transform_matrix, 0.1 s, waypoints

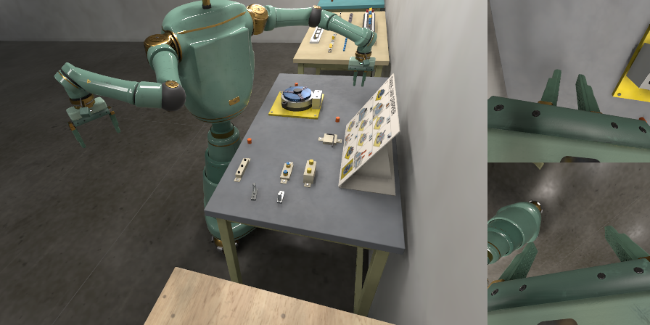R 163 -579 274, 0 0 -100, 0 -100 0, 110. L 422 543 132, -1 0 -100, -87 -50 0, 26. Base. Camera 1169 -698 805, -64 44 -63, 63 77 -10
right matrix: 1.000 0.000 0.000 0.163 0.000 -1.000 0.000 -0.579 0.000 0.000 -1.000 0.274; gripper: 0.110
left matrix: 0.500 -0.866 -0.006 0.422 -0.866 -0.500 0.002 0.543 -0.005 0.005 -1.000 0.132; gripper: 0.026
base: 0.000 0.000 0.000

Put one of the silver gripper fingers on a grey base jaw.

right matrix: 1.000 0.000 -0.001 0.162 0.000 -1.000 0.000 -0.579 -0.001 0.000 -1.000 0.274
left matrix: 0.497 -0.868 -0.004 0.422 -0.868 -0.497 0.008 0.542 -0.009 0.000 -1.000 0.132
base: 0.009 0.015 -0.074
